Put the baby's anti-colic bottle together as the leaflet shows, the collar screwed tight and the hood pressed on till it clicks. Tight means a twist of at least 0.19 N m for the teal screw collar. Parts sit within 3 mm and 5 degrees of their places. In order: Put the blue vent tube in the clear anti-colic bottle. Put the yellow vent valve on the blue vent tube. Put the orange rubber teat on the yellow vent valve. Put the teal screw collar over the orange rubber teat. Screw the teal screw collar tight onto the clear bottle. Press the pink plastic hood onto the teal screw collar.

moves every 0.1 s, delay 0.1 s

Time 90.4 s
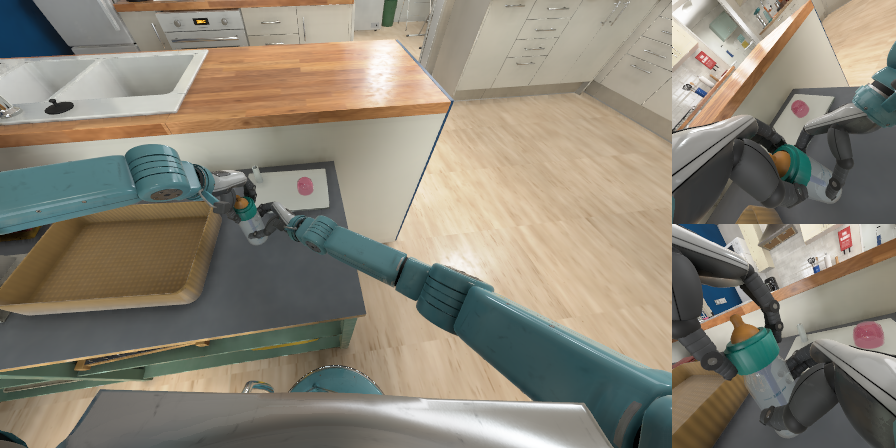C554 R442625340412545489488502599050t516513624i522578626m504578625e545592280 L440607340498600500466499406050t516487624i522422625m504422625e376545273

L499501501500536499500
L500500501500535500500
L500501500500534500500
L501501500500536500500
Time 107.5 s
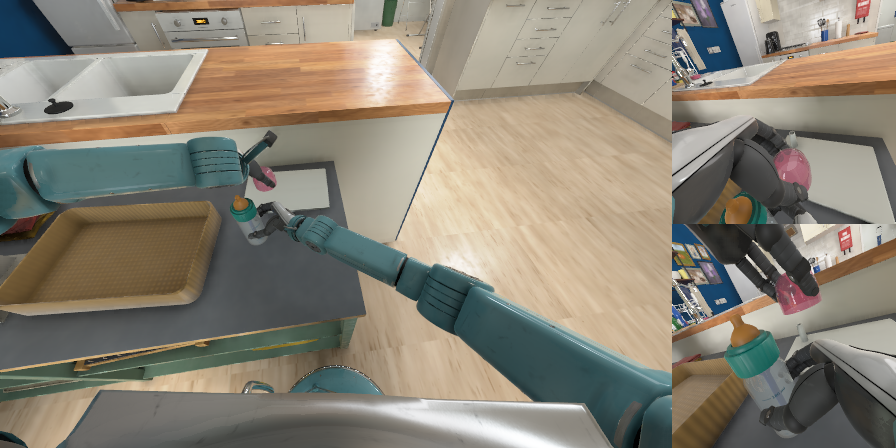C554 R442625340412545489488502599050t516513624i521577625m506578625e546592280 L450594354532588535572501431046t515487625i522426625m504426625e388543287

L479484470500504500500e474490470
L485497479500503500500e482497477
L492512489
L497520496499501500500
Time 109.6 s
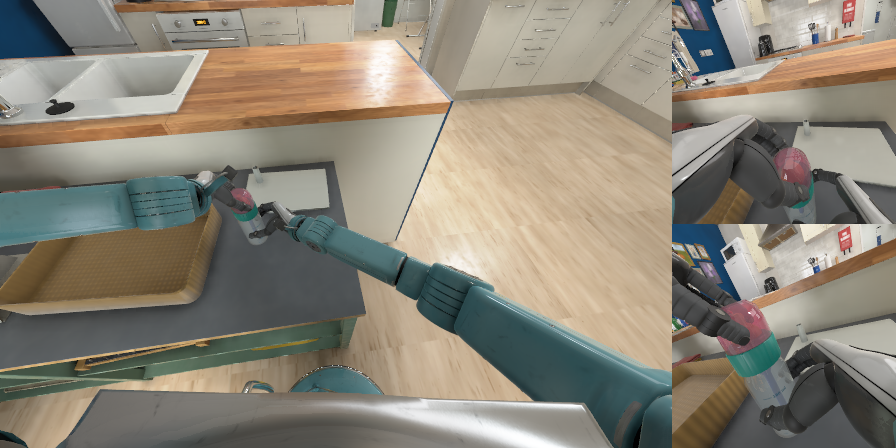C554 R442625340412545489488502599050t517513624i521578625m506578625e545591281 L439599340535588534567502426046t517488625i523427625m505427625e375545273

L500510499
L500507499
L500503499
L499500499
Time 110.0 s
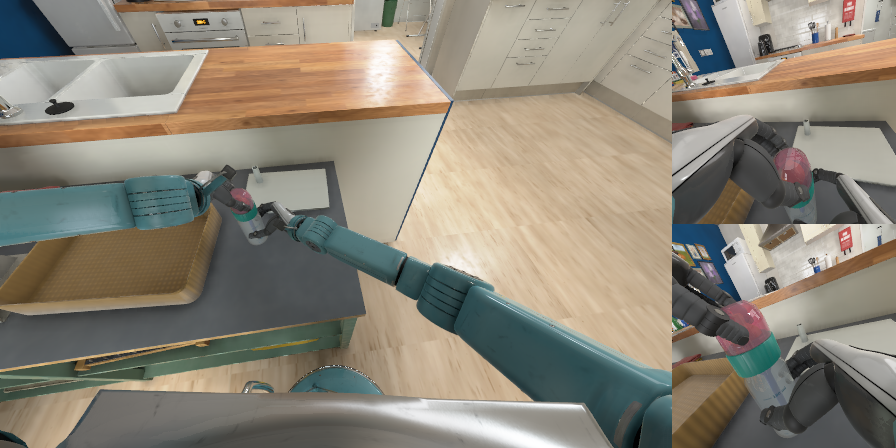C554 R442625340412545489488501599050t516513624i521578625m504578625e545591280 L439599340534588533567502426046t517488625i523427625m505428625e375545273

L499498499
L500497500
L501496500
hold
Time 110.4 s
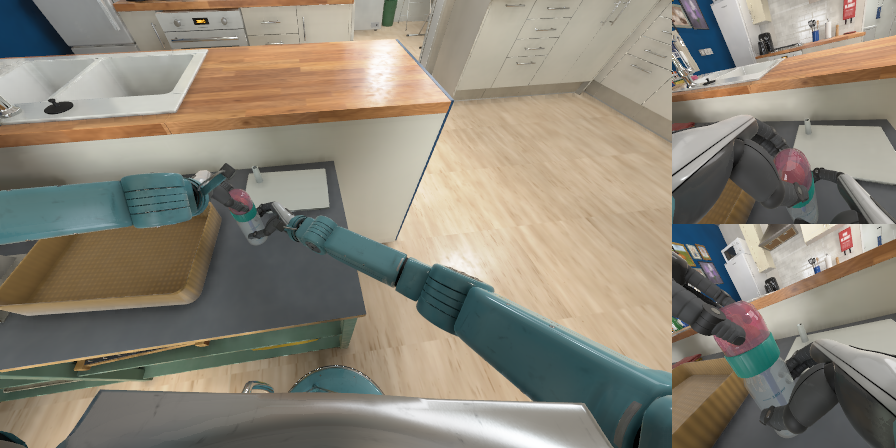C554 R442625340412545489488501599050t516513624i521578625m504578625e545592280 L439599339534588532567501426046t516488625i522427625m504427625e375545272

L500496500
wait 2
Rt503547484i499470492
Lt506452484i498530490
hold
R501503500 Lt504463491i498523494m500514496
Lt501487499i499508499m500505499e500496500
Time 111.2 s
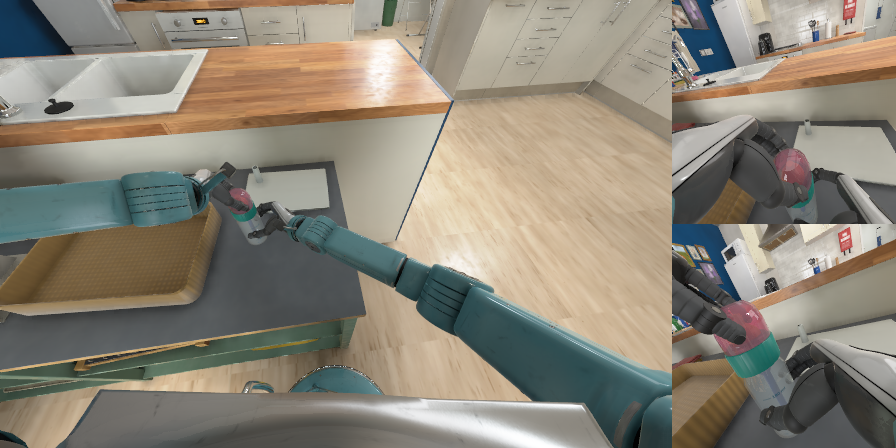C554 R442625340411545489488501599050t516513624i521578625m504578625e545592280 L439598339534588532567502426046t516488625i522427625m504427625e375545273

L500498499500499500500t500501500i501500500m500499500
Lt500501500i501499500
Lt500501500i501498500m501498500
Lt500502500m500498500
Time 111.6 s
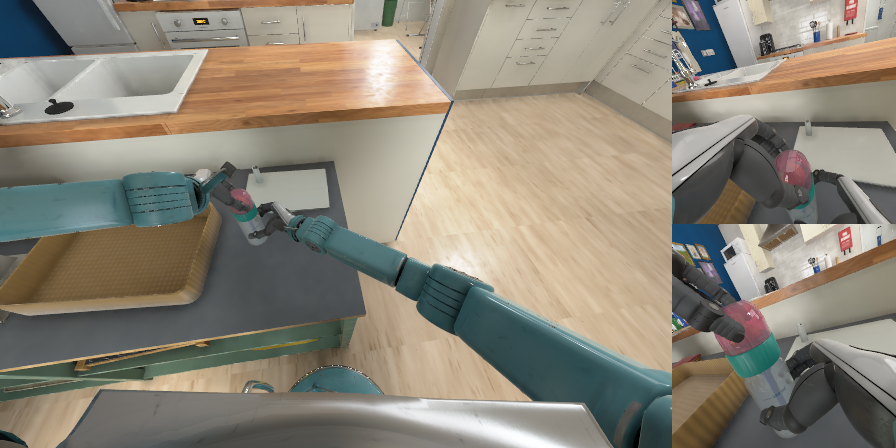C554 R442625340412545489488502599050t516513624i521578625m504578625e545592280 L439598339533588533568502426050t515490625i522425626m504425626e376544273

L499499499t500504499i500495499m500495499
L495489496500501500500t500506499i499489499m500490499
L489477492t500509500i499485500m500485500
L483467490t500511500i499483500m500483500
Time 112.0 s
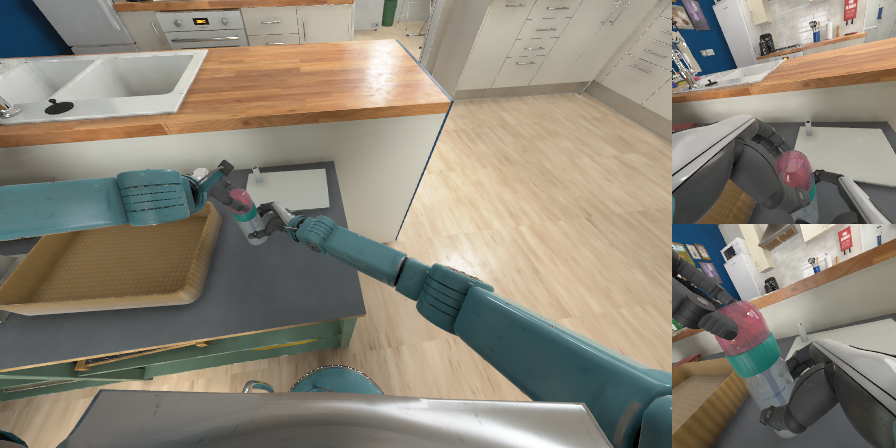C554 R442625340412545489488502599050t516513624i521578625m504578625e545592280 L438595339534588533567502426059t515493624i522420625m504420625e374543272

L477464492i499489500
L465468502t500504500
L455474512t500501500
L457481515
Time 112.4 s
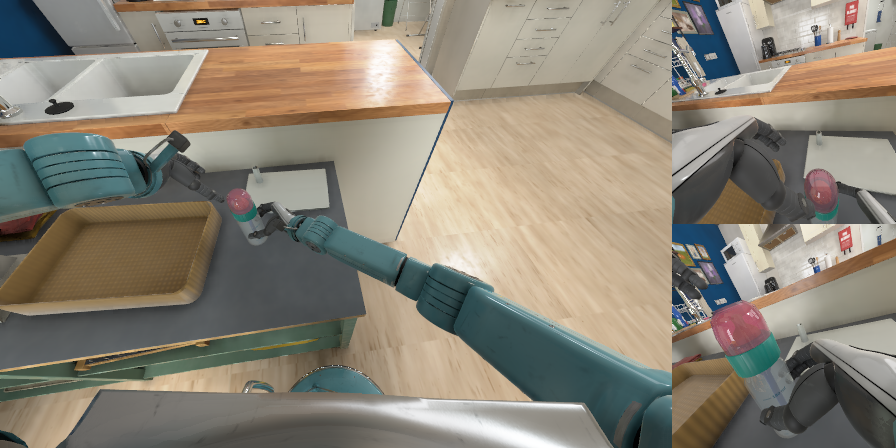C554 R442625340412545489488502599050t516513624i521578625m504578625e545592280 L428581336534588533567502426086t515504624i521404625m504404625e368538260

L467486513
L481493508500500500500
L493498504
L498500501
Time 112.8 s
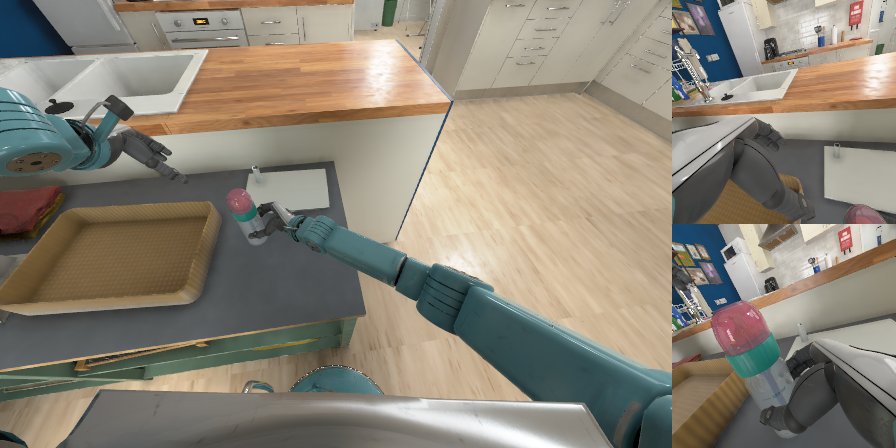C554 R442625340412545489488502599050t516513624i521578625m504578625e545592280 L414575341534588532567501425086t515504624i521403625m504403625e365536252

Rt502547484
hold
hold
Rt500525495i499484497m500491498
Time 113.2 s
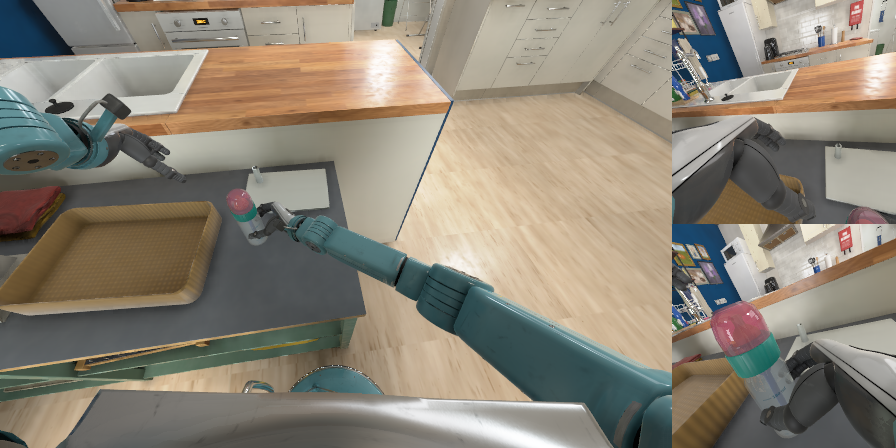C554 R442625340412545489488502599050t516513624i521578625m504578625e545592280 L413575341534588532567502426086t515504624i521403625m504403625e365536252

R501502501500499500500t501500500i500500501m500499500
Rt501499500i500501500m500501500
Rt501499500i500502500m500502500
Rt500499500i500502500m500502500
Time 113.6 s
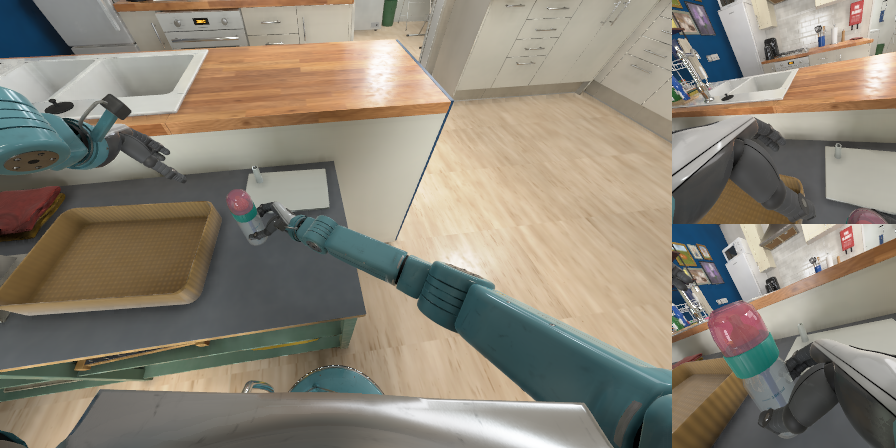C554 R442626340412545488487501599054t516510624i521579626m504579625e546591281 L413575341534588532567502426086t515504624i521403625m504403625e365536252

R502499500i500503500m500503500
R510494501t499493499i500508499m500508500e514499505
R521489503500501500500t499491499i500512499m500513500e526500505
R531484505t499488500i500516500m500517500
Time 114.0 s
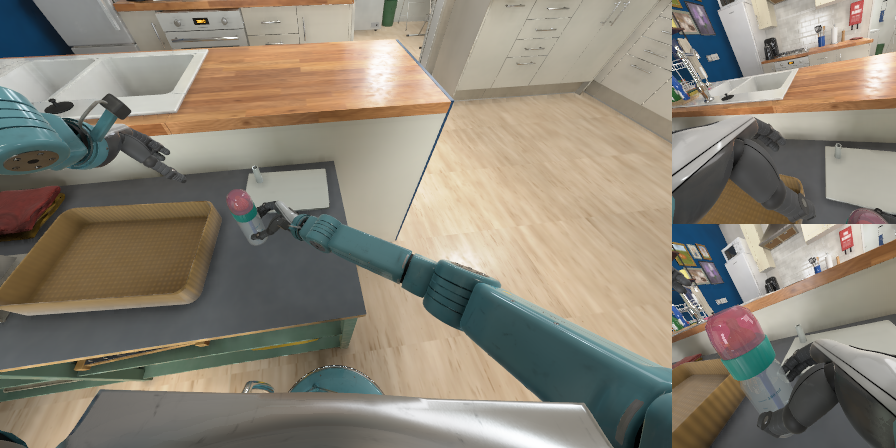C554 R445624340412546488488502599064t516506624i521585625m504585625e548591281 L413575341534588532567501426086t515504624i521403625m504403625e365536252

R538480505t499489500m500515500
R542478508t499493501i500507500m500508500
R543478511m500501500
R537481511
